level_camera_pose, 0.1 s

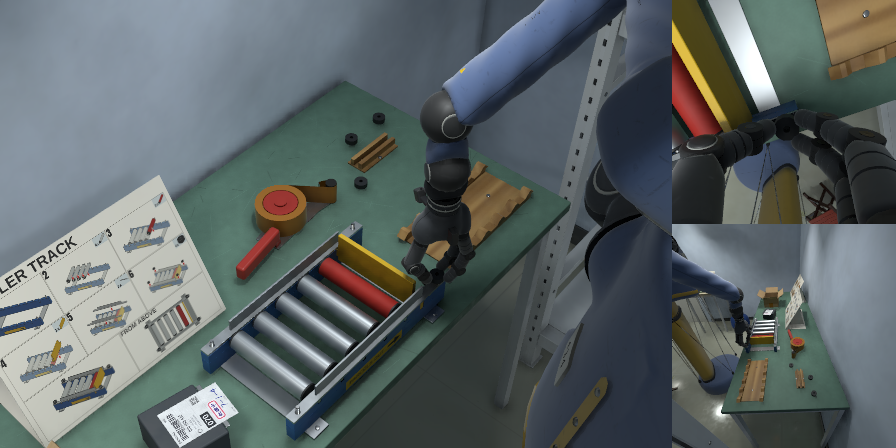R 199 1365 1195, 1 100 0, 91 -1 42, 19, tips 0 -21 176, 15 21 178, -15 20 178. Base. Camera 1460, 0 72 70, 100 -1 0
R550841549501600500591499542019t500500500i500500500m500500500 B500500500

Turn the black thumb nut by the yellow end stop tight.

R549841549501600499600499500004t500512495i500490497m500490497
